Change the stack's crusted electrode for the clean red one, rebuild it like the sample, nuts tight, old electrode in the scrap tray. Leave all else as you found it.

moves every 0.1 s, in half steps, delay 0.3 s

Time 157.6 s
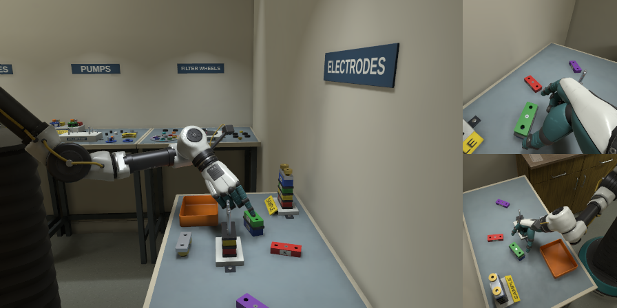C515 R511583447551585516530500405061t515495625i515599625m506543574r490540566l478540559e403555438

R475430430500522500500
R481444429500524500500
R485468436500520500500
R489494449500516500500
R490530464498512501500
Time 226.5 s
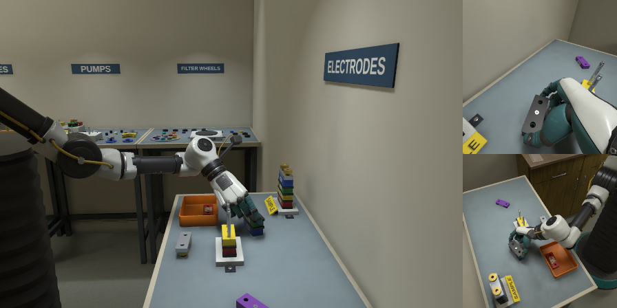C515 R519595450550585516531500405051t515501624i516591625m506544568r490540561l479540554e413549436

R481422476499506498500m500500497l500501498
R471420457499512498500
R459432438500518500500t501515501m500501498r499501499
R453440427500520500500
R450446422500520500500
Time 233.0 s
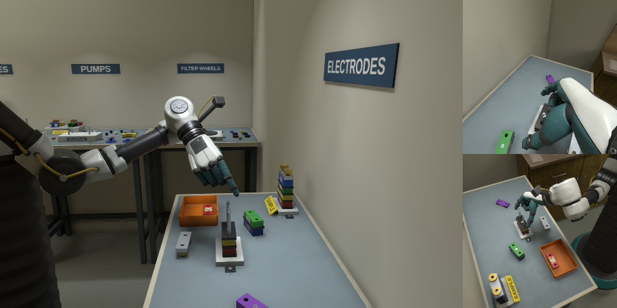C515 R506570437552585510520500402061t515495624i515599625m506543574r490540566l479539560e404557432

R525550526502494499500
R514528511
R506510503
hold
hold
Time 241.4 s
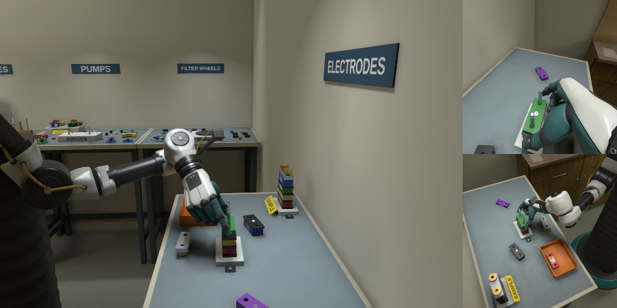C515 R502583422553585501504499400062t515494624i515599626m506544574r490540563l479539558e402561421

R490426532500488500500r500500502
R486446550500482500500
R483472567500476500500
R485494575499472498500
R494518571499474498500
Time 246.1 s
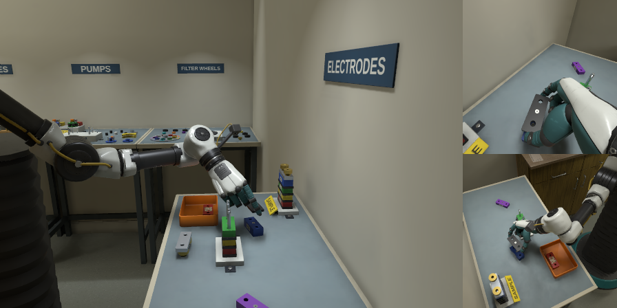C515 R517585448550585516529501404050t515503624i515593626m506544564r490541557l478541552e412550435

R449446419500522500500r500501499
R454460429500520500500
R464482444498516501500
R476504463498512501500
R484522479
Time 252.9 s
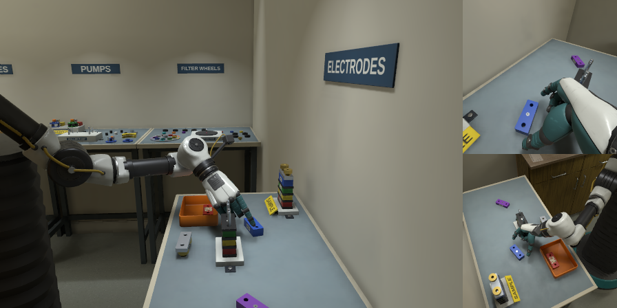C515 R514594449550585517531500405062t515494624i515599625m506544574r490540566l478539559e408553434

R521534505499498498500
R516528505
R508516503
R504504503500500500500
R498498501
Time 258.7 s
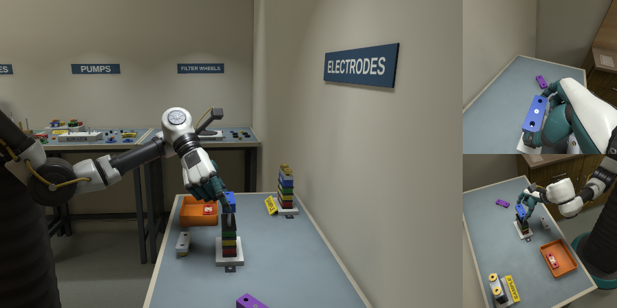C515 R502573422553585503506500400046t514505624i515586625m506545563r490543556l478541551e404560422

R496506500
R496518500
R496528500
R496532502
R496528502
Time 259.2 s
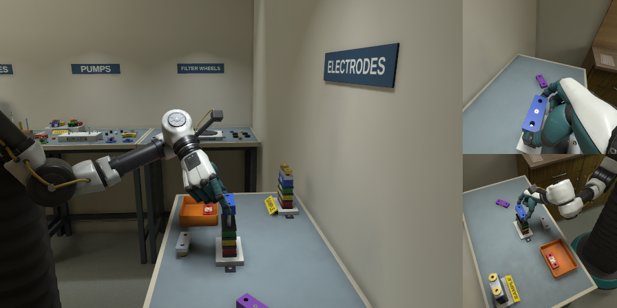C515 R502575422553585503506500400046t515504624i515586625m506545563r490543556l478541551e403561421

R497516499
R497504499
hold
hold
Rt500508500i501492500
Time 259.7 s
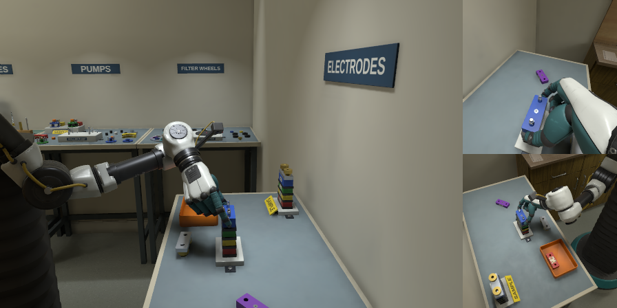C515 R502582422553585503506500400046t515504624i515586625m506545563r490543556l478541551e402562421

Rt500499500i500499500
Rt500498500i500502500
R496496502t500496500i500504500
Rt500492500i500510500m500499503r500499502l500499502
Rt500493500i500509500m500499507r500500504l500499504
Rt500497500m500498507r500499504l500499503
Rt500501500i500501500m500500506r500497504l501499505
R493488499m500500504r500497504l501499504
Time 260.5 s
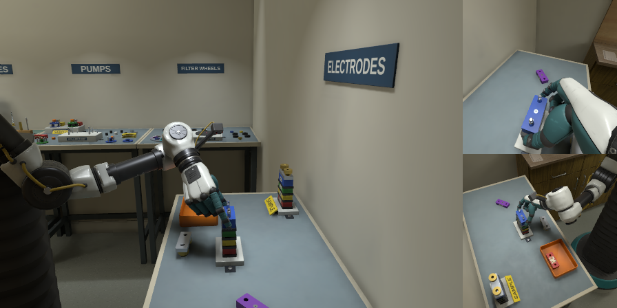C515 R502582422553585503506500400059t515496624i515596625m506544566r490543558l478541553e402562421

R484474499500496500500m500500503r500499504l501499504
R476460501499486503500m500500502r500501503l500500502
R471452501498472510500r500500502
R471450501495456516500r500500502
R474452502493442522500
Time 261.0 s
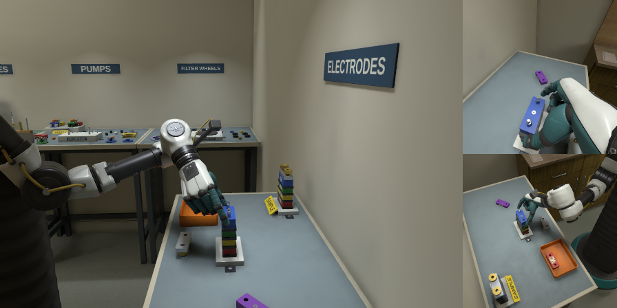C515 R500579422552585504508500400058t515497624i515597625m506543573r490540564l479539559e401562420

R478460505492442520500
R485468506492454515500
R489482506494472510500
hold
hold
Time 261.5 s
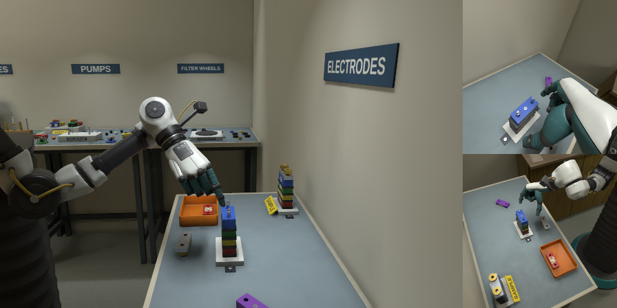C515 R493568423533593519551500414059t515497624i515597625m506543574r490540566l478539559e399564413

R498496501
R498496501
hold
Rt500499500i501501500m500500504
Rt500496500i504504500m499504522
Rt500493499i507507499m498527543
Rt500493499i507507499m500552545
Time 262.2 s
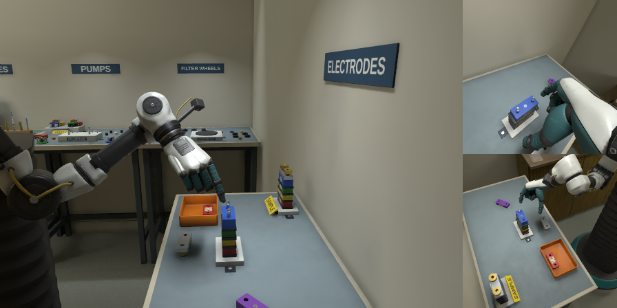C515 R493567423530594519555500416059t515497624i515597625m506543574r490540566l478539559e399564412

Rt500495499m501555527
Rm502537507
Rm501517500
hold
hold
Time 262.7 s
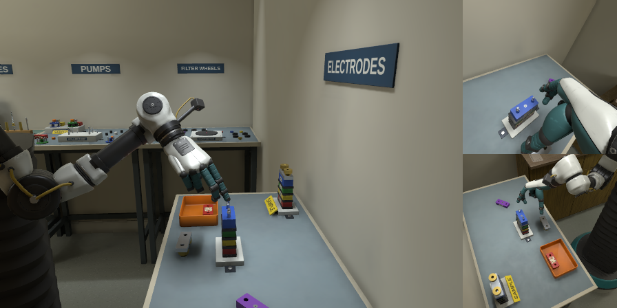C515 R493567423530594519555500416094t515488623i523606624m505589626r490540566l478539559e399564413

R492502502499492503500t500511501i500495501m500494499
R488512502496482505500t500517501i500488501m500488499
R479524504491466509500t500515501i500487501m500489500
R471534506489454513500t500513500i500489500m500487500
R466540509484444513500t500514500i500489500m500487500
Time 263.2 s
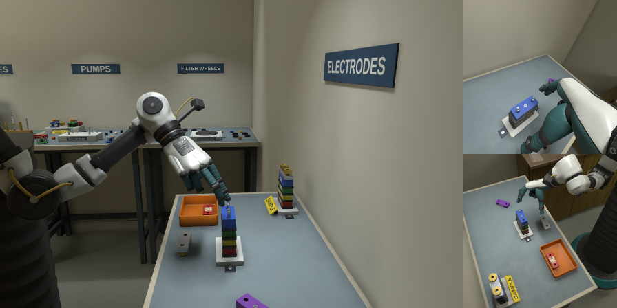C515 R492568423529594520556500417096t515490624i523604625m506605625r490540566l478539559e399564412

R464544510481440512500t500513500i500490500m500488500
R463546510480438510500t500505500i500489500m500488500
R463546510480438510500t500503500i500495500m500495500
R464544510480442508500t500502500i500495500m500495500
R467540510479448504500t500501500i500499500m500499500
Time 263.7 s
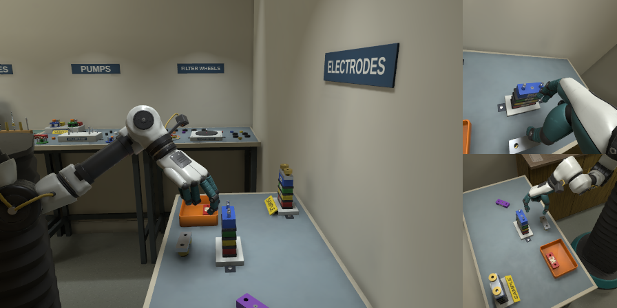C515 R484579425510598515587499452052t515516624i523583626m506582625r490540566l478539559e390568403

R475530508485460501500t500506499i500496499m500496499r500500498l501500499
R483518507491472500500t500502500i500498500m500499500r499500500l501500500
R490508503496486500500t500507499i500495499m500496499r500500499l500500499
Rt500498500i501500500m500500501r500500501l500500501
hold
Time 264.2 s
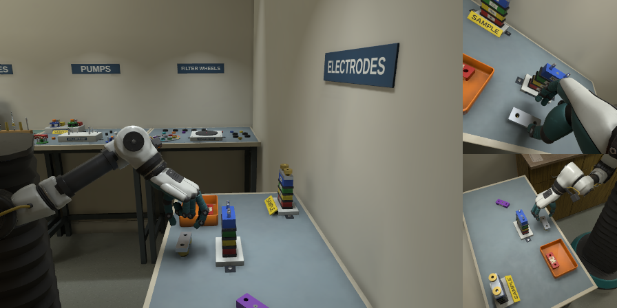C515 R476589426501600501600499494041t515520624i523576625m506575625r490540565l479539559e382570398

hold
Ri500501500
R499498503
R501510502
R501524502499500503500
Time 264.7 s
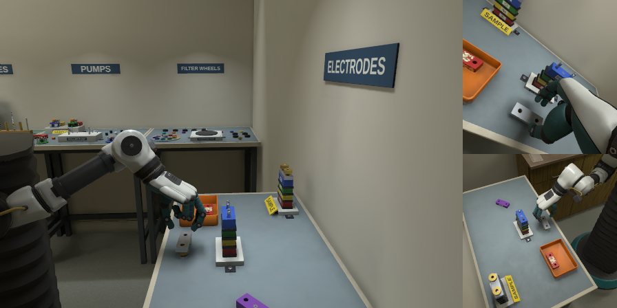C515 R475590426501600500600499498041t515519624i524575625m506575626r490540566l479539560e381570398

R500538500
R500542500
R498534501
R498522501
hold
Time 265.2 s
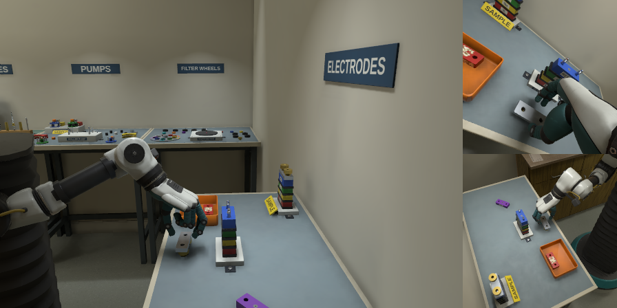C515 R476597426499600500600501498042t515519624i524576625m506575626r490540566l479539560e380570398

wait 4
R499498503
hold
hold
hold
Rt500504500i500496500m500494499
hold
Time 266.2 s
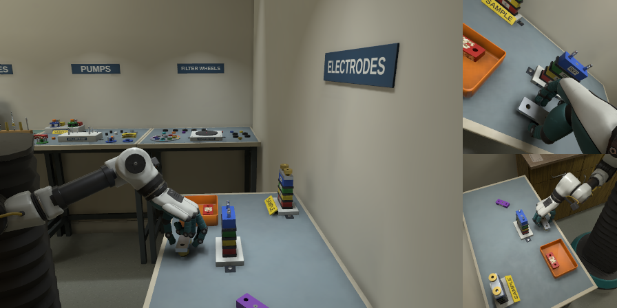C515 R476600426499600500600501498042t515519624i524576625m506575626r490540566l479539560e379571398

Ri500496500m500495500
Rt500503500i500496500m500496500
Rt500503500i500496500m500496500
Ri500496500m500495500
Rt500503500i500496500m500496500
Rt500503500i500496500m500501500
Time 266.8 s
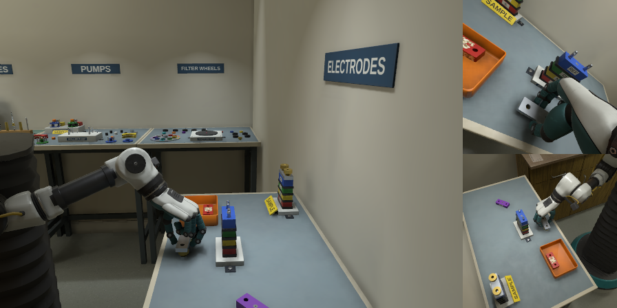C515 R476600426499600500600501498029t515524624i524569625m506567625r490540566l479539560e379571398

Rt500499500i500496500m500501500
Rt500501500i499500500m500499500
Rt500506499i499498499m500495499r500500499l500500499
Rt501514497i499496499m500493498r500500497l500500497
Rt501516496i499493498m500492497l501500497
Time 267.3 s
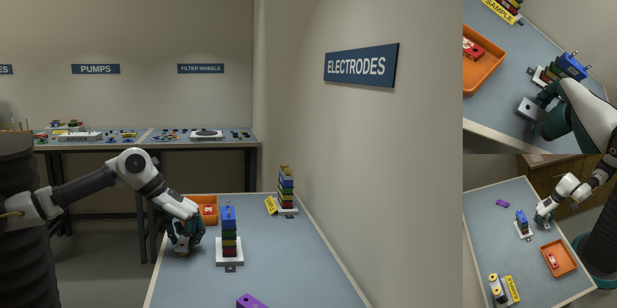C515 R476600426499600500600501498027t515524624i524565625m506566625r490540566l479539560e379571398

Rr500500497
R499492503t501515496i499492498m499492497r500500497l501501498
R499480503l501500498
R501458502r500500497l500500498
R503432501500498500500m500492497r500500497l500500498
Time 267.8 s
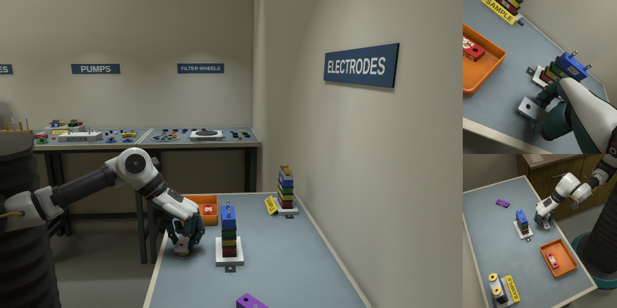C515 R476600426499600500600501498023t515526624i523565625m506564625r490540562l479540556e379571398

R513412500
R530402498500498500500r500501497l500501498
R551406494500496500500
R570414491500494500500
R578428489500494500500r500501499l500501499
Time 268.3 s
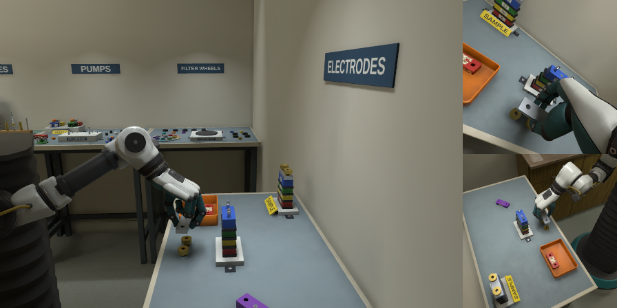C515 R479584426500600500600500499023t515526624i523565625m506564625r490540558l479540553e388568398

R580438490500494500500
R568458492
R554478495499498498500r499501499
R532500497499498498500
R515518499
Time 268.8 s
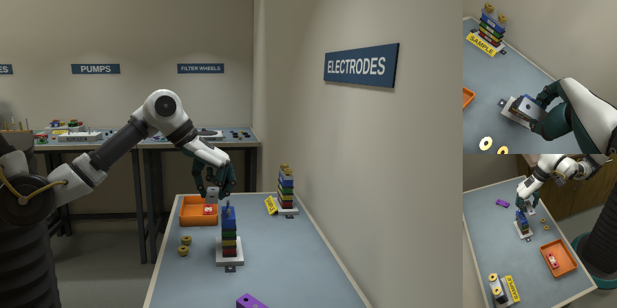C515 R498567423499600500600501504023t515526624i523565625m506564625r490542557l478542551e410558396

R504520500
R500512500
hold
hold
hold
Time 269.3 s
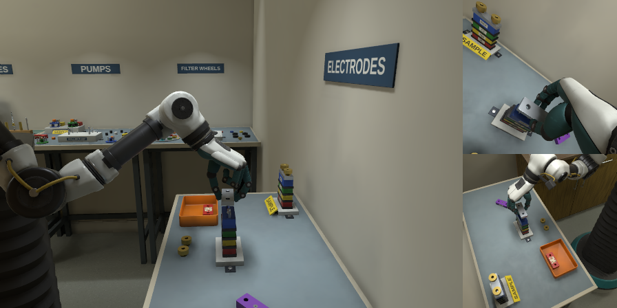C515 R503570422499600500600501505023t515526624i523565625m506564625r490542556l478542551e412557397

hold
hold
R494494501
hold
hold
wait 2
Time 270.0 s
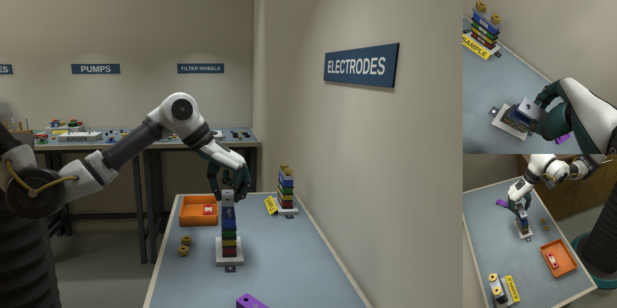C515 R503570422500600500600500505023t515526624i523565625m506564625r490542556l478542551e411557397

R500500500500498500500t500515496i500493498r500501500
R500506500500496500500
R499508498500494500500
R499508498
R498506501
R496508502
R496508502
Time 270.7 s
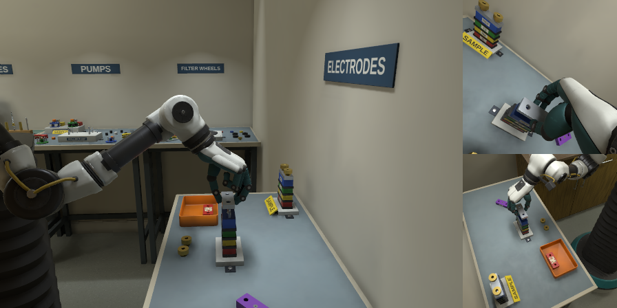C515 R503572422499600500600501508023t515526624i524564625m506564625r490543556l478542551e411557395

R498508501
R498508501
R496508502
R496508500
R496508500
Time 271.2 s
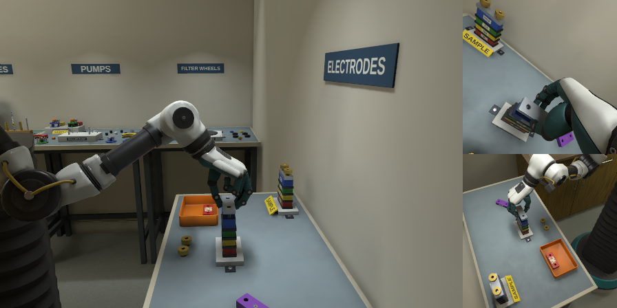C515 R503575422499600500600501508023t515526624i524564625m506564625r490543556l478542551e410558395

R497506499
R498502501
hold
hold
hold
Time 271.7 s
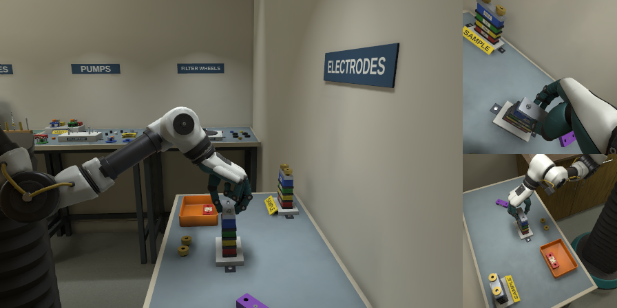C515 R503578422499600500600501508023t515526624i524565625m506564625r490543556l478542551e409558395

R496496502t501509498i499496499m500495498
Rt500502500i500499500m500499500
Rt500498500i500502500m500502500
Rt500496500i500504500m500504500
Rt500492500i500509500m500510500r500499501l500499501
Ri500509500m500509500r500500503l500500503
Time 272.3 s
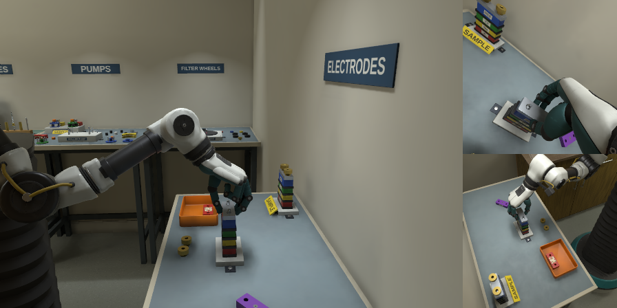C515 R503578422499600500600501508024t515526624i524565625m506565625r490543556l478542551e409559396

Rt500496500i500506500r500499504l501498505
Rr500497505l500499503
R497492499r500498506
R497478499r500499505l501499503
R496460500t500501500
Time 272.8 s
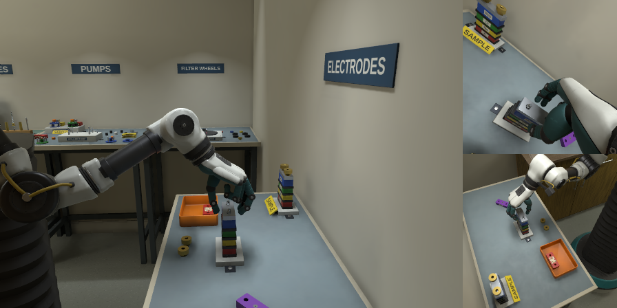C515 R503578422499600500600501508042t515518624i524575625m506575625r490542559l478541554e409559396

R488442502l501499503
R476442501r500500501
R463460499500504500500l500500501
R448490495500506500500
R432522495500506500500
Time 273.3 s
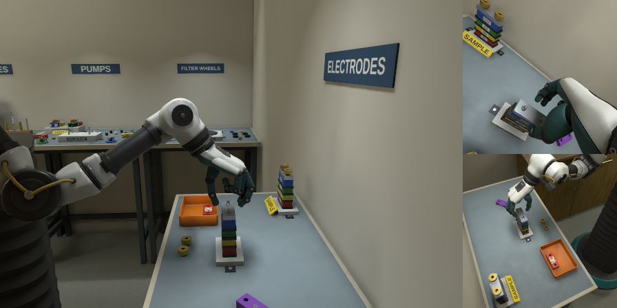C515 R502570422500600500600500508042t515518624i524575625m506576625r490540566l479539559e411557395

R420546494500508500500
R417562496500508500500
R424570497500508500500
R442576496500506500500
R461576498500504500500
